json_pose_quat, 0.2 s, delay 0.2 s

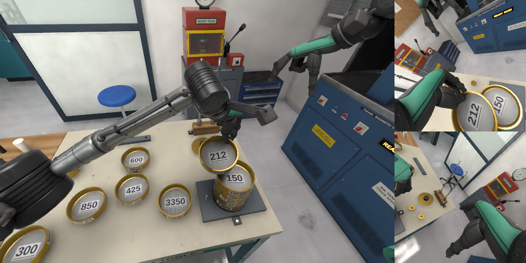R 514 -367 1108, -1 -1 -100, 87 49 -1, 96, tips 15 -12 123, 24 105 124, 6 106 125, -10 40 66, -21 39 60. L 432 -163 1003, 0 -2 -100, -70 71 -1, 0, tips 15 -40 124, 24 -52 125, 5 -52 125, -10 -42 56, -22 -42 51. Base. Camera 132 -16 1321, 72 -15 -67, -18 -98 2
{"right": {"position": [0.514, -0.367, 1.108], "rotation": [0.003, -0.507, -0.862, 0.005], "gripper": 0.096, "thumb": [0.015, -0.012, 0.123], "index": [0.024, 0.105, 0.124], "middle": [0.006, 0.106, 0.125], "ring": [-0.010, 0.040, 0.066], "little": [-0.021, 0.039, 0.060]}, "left": {"position": [0.432, -0.163, 1.003], "rotation": [0.002, 0.381, -0.925, 0.008], "gripper": 0.000, "thumb": [0.015, -0.040, 0.124], "index": [0.024, -0.052, 0.125], "middle": [0.005, -0.052, 0.125], "ring": [-0.010, -0.042, 0.056], "little": [-0.022, -0.042, 0.051]}, "base": [0.000, 0.000, 0.000]}

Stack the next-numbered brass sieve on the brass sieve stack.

{"right": {"middle": [0.005, 0.106, 0.125], "ring": [-0.010, 0.041, 0.066], "little": [-0.021, 0.038, 0.061]}, "left": {"position": [0.394, -0.208, 1.002], "rotation": [0.003, 0.381, -0.925, 0.007], "thumb": [0.017, -0.056, 0.118], "index": [0.022, -0.046, 0.123], "middle": [0.006, -0.045, 0.121], "ring": [-0.011, -0.042, 0.057]}}
